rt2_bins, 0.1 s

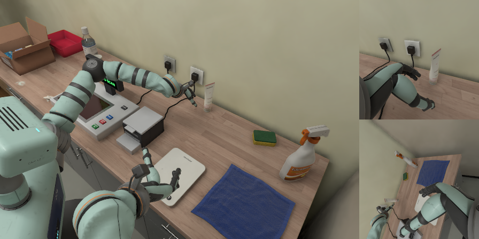R 427 -53 350, 23 97 -13, 66 -25 -71, 81, tips 13 -10 103, 18 89 104, 3 90 105. L 658 417 126, 59 -20 -78, -18 -98 12, 63, tips 13 -2 105, 18 -77 105, 4 -77 105. Camera 389 -363 780, 18 70 -69, 97 -25 0

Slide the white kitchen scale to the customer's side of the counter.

0 125 134 117 123 142 125 0 128 128 128 128 128 128 128 128 128 133 140 132 133 124 132 54 128 128 128 128 128 128 128 128 128
